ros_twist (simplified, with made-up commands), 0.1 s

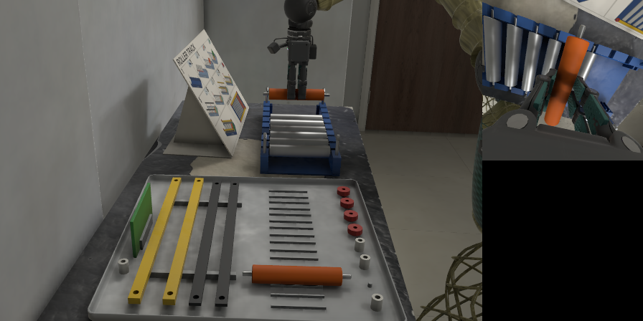R 545 -437 908, 0 0 -100, -6 -100 0, 31. Base. Camera 720 989 1335, -1 -91 -41, -100 1 1

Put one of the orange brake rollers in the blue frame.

twist: {linear: {x: -0.005, y: -0.080, z: -0.002}, angular: {x: 0.00, y: 0.00, z: 0.00}}
gripper: {position: 0.000}
cmd_vel: {linear: {x: 0.000, y: 0.000}, angular: {z: 0.00}}
